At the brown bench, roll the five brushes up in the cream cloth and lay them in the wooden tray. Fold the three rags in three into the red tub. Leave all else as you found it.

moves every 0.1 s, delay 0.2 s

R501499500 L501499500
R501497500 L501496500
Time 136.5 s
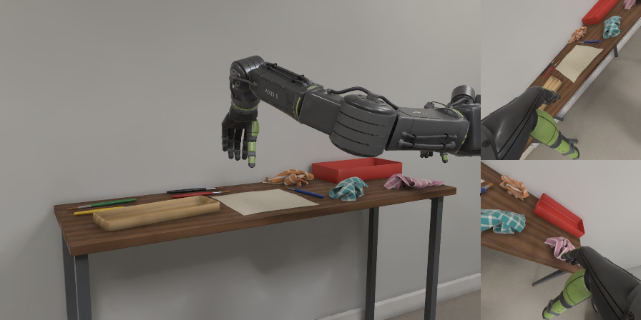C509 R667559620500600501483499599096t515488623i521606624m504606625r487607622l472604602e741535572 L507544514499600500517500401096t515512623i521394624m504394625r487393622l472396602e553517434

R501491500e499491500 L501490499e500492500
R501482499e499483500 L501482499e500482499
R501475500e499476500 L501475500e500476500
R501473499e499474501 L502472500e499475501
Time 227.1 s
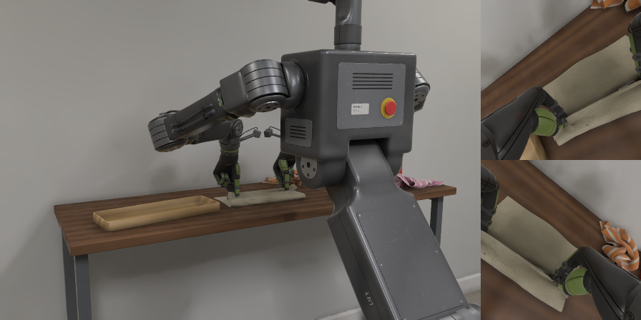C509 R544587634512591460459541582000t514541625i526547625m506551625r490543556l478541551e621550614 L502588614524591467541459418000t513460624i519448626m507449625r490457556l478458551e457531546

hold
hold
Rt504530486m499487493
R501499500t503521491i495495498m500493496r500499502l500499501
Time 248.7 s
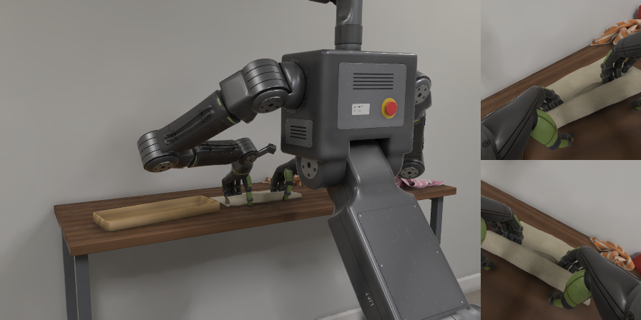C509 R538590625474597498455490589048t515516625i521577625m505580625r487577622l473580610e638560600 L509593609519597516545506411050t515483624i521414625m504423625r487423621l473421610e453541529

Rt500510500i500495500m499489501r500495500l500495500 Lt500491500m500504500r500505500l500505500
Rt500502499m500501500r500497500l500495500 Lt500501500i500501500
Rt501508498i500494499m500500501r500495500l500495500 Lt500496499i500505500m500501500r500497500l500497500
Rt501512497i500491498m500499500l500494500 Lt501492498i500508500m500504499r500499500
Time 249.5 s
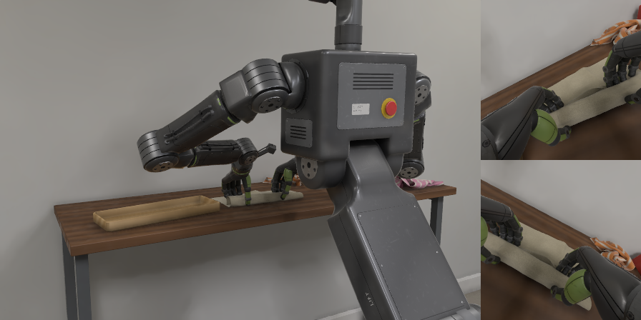C509 R538590625475597497455491589028t515525624i522567626m504568624r487566622l473564609e638560600 L509593609519597517545507411033t515475624i521422625m504430626r487429622l472428609e453540529

Li500502500m501507498
Lt501489498i500502500m501508498r500503499l500502500
Lr500503499
Li500502500m500508498l500502500
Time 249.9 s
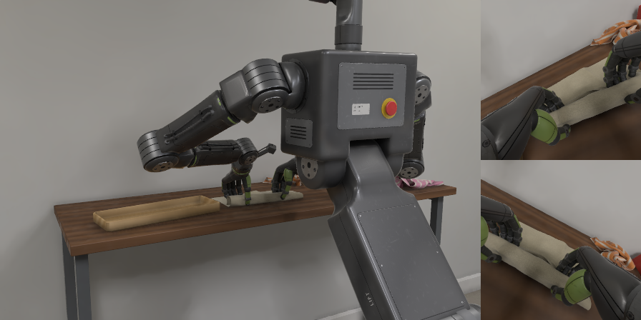C509 R538590624475597497455491589027t516525624i521567626m505567624r488565622l473564609e638560600 L509593609519597517544507411030t515473624i521425625m504430626r487430622l472429609e452540529

Lt501489498m500508498r500504500
hold
L500500501i500501499m500509498l500501500
Lt501488497i500502500r501504499l500501500
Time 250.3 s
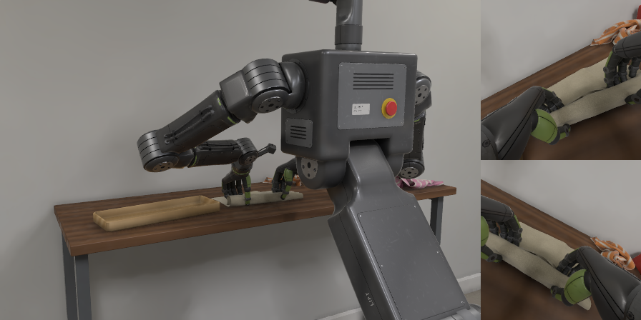C509 R538590624475597497455491589027t516524624i521566626m504566623r488565622l473564609e638560600 L509593609519597517544507411028t515473624i521426625m504431626r487431622l472431609e452540529

R501506500 Ll500502500
Li500501500
Lt501487497m500509498r500504499
hold
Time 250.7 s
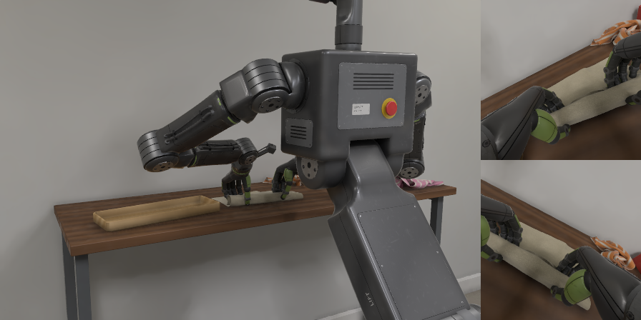C509 R538590624475597496455492589027t516524624i521566626m505566623r488564622l473564609e638560600 L509593609519597517544507411027t515473624i521428625m504432626r488432622l472433609e453540529

Li500501500
hold
hold
hold
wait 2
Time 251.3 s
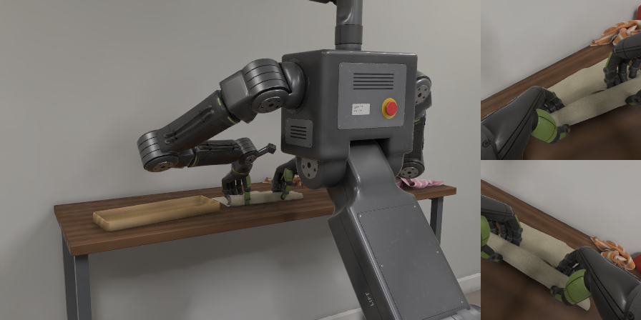C509 R538590624475597496455492589027t516524624i521566626m505566623r488564622l473564609e638560600 L509592609519597517544507411027t514473624i521428625m503433627r487432622l472433609e453540529

hold
hold
hold
hold
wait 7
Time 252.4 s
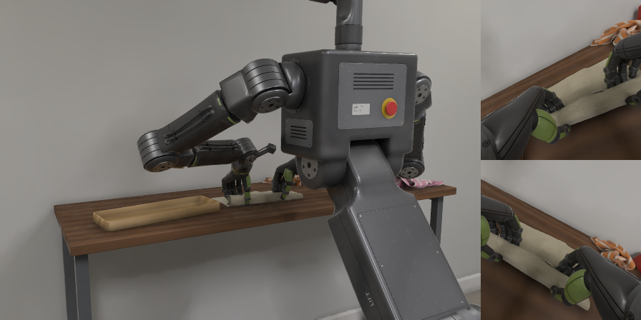C509 R538590624475597496455492589027t516524624i521566626m505566623r488564622l473564609e638560600 L509592609519597517544507411026t514472624i521428625m503433627r487432622l472433609e453540529

hold
hold
hold
hold
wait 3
